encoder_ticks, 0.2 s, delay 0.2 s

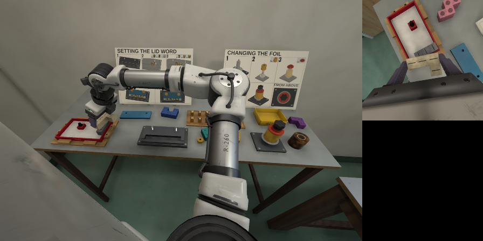R joints -10 109 -89 101 -77 60 12, 450 544 109, -9 46 -89, 98 19 0, 81. Torso joints 534. Base. Camera 241 41 510, 62 36 -70, 50 -87 0
1933,3290,1034,3202,1175,2730,2185,81,534,0,0,2048

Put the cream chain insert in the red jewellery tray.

1849,3282,1027,3164,1044,2783,2468,78,535,0,0,2048
